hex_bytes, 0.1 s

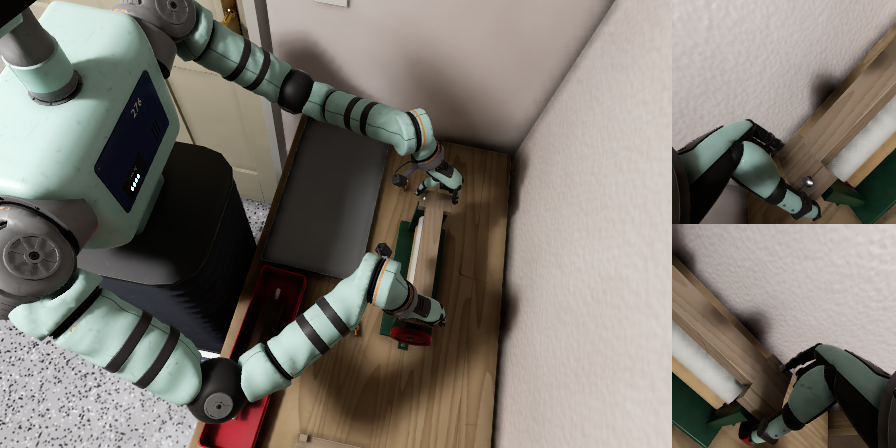R 174 844 217, 0 100 0, 97 0 -25, 55, tips 12 -7 104, 13 86 104, 5 36 57. L 242 843 482, 0 100 1, -97 0 25, 51, tips 14 7 104, 13 -75 107, 5 -38 52. Base. Camera 1795, 2 90 44, 100 -2 0

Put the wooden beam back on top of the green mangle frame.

8008008008008008004A18008008008008008008008008108008008008008008005D58008008007FE7F3802800800800800800800
